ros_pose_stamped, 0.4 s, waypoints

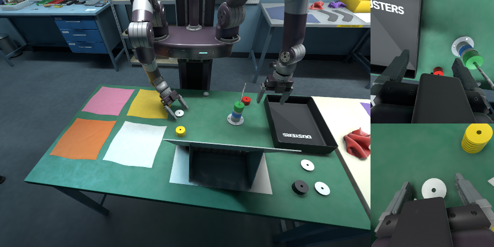R 324 -36 819, 36 61 -70, 86 -50 1, 94. L 347 403 969, 0 0 -100, 0 -100 0, 94. Base. Camera 981 114 1503, -64 -12 -76, -14 99 -4
right_pose: {position: {x: 0.3243, y: -0.0363, z: 0.8193}, orientation: {x: -0.799, y: -0.461, z: -0.337, w: 0.190}}
right_gripper: {position: 0.0940}
left_pose: {position: {x: 0.3469, y: 0.4030, z: 0.9690}, orientation: {x: 1.000, y: 0.000, z: -0.001, w: 0.001}}
left_gripper: {position: 0.0940}
base: {forward: 0.0000, left: 0.0000, turn_left: 0.000}

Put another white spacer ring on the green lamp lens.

right_pose: {position: {x: 0.3246, y: -0.0363, z: 0.8195}, orientation: {x: -0.801, y: -0.455, z: -0.336, w: 0.195}}
right_gripper: {position: 0.0182}
left_pose: {position: {x: 0.3470, y: 0.4030, z: 0.9690}, orientation: {x: 1.000, y: 0.000, z: -0.001, w: 0.001}}
base: {forward: 0.0007, left: 0.0000, turn_left: 0.000}
